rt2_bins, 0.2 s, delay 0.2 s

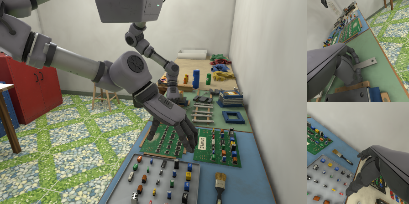R 219 -351 1000, 0 0 -100, 100 0 0, 96, tips 15 -12 123, 26 105 124, 5 106 125, -16 106 122, -40 102 103. L 91 296 778, 0 -3 -100, -23 97 -3, 5, tips 16 -32 107, 22 -61 110, 5 -44 71, -11 -40 63, -27 -38 57. Base. Camera 302 -812 1316, -25 88 -40, 96 27 -2

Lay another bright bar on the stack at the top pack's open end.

0 128 128 128 128 128 128 0 128 128 128 128 128 128 128 128 128 128 128 128 128 128 128 128 128 132 128 128 128 255 128 127 127 128 130 127 128 128 126 128 128 127 128 128 127 128 128 128
